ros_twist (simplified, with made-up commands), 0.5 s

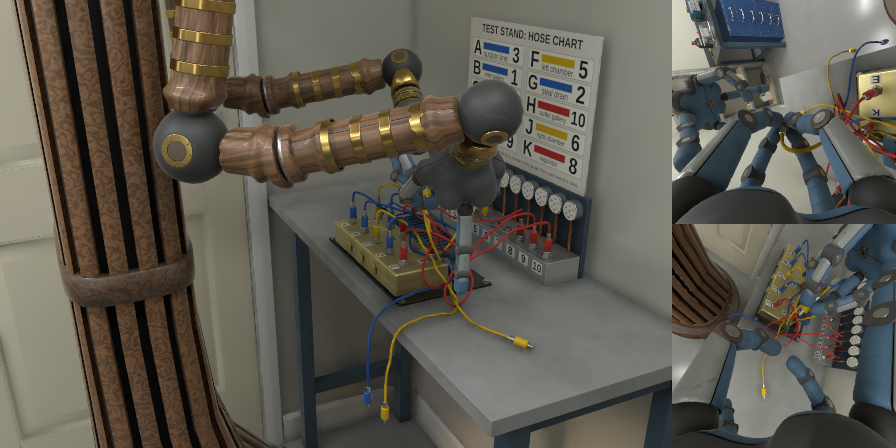R 370 -281 1075, 19 68 -71, 96 -27 0, 17, tips 0 -18 162, 143 0 160, 0 19 163, -146 0 157. L 399 -174 1073, -24 -78 -58, -53 61 -59, 8, tips 0 14 179, 14 0 178, -1 -14 179, -14 0 179. Camera -202 -1204 1485, 35 86 -38, 92 -39 -3

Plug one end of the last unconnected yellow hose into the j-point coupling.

right_twist: {linear: {x: 0.037, y: -0.046, z: -0.059}, angular: {x: -0.28, y: -0.06, z: 0.15}}
right_gripper: {position: 0.018}
right_thumb: {thumb_x: 0.000, thumb_y: 0.000, thumb_z: 0.000}
right_index: {index_x: 0.000, index_y: 0.000, index_z: 0.000}
right_middle: {middle_x: 0.000, middle_y: 0.000, middle_z: 0.000}
right_ring: {ring_x: 0.000, ring_y: 0.000, ring_z: 0.000}
left_twist: {linear: {x: 0.011, y: 0.037, z: -0.018}, angular: {x: 0.28, y: -0.35, z: -0.50}}
left_gripper: {position: 0.000}
left_thumb: {thumb_x: 0.000, thumb_y: -0.011, thumb_z: -0.009}
left_index: {index_x: -0.014, index_y: 0.001, index_z: -0.014}
left_middle: {middle_x: 0.002, middle_y: 0.015, middle_z: -0.016}
left_ring: {ring_x: 0.016, ring_y: -0.002, ring_z: -0.018}
